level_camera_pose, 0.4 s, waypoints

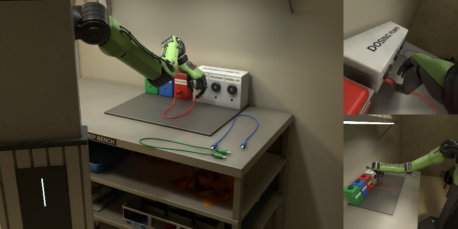R 104 572 1833, 5 98 20, 85 6 -52, 28, tips 15 26 124, 24 68 125, 6 68 125, -10 40 66. Base. Camera 654, 0 35 94, 100 0 0
R526643708505598520585506448028t500500500i500500500m500500500r500500500 B500500500

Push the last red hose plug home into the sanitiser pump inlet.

R527649712497599516586511450024t500503500i500497500m500496500
